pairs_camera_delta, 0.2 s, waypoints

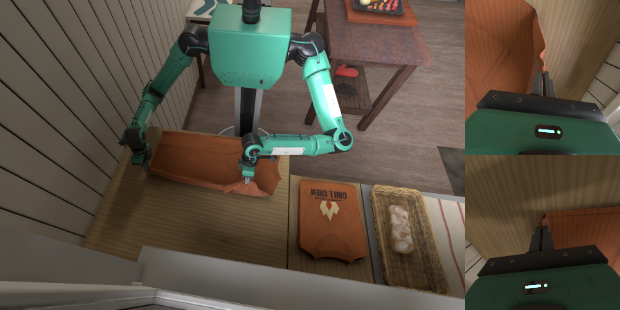R -428 65 1131, -2 70 71, 15 -70 70, 4. L 65 110 990, -3 71 71, -15 70 -70, 4. Base. Camera 1871, -1 -51 -86

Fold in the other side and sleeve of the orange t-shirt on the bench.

R: position x=+4 y=-21 z=+9 rotation rx=-2.1 ry=-0.5 rz=+0.3 grip=+2 | L: position x=+9 y=-57 z=+26 rotation rx=-2.0 ry=+0.0 rz=+0.0 grip=+2
